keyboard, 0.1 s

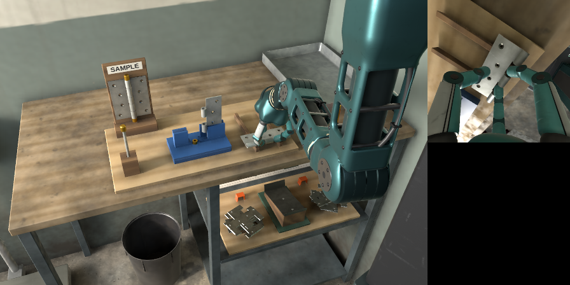R 134 653 802, -7 97 23, 30 24 -92, 35, tips 0 -26 152, 22 13 153, -22 13 153. Base. Camera 698, -1 64 77, 100 2 0

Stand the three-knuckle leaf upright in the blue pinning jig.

-
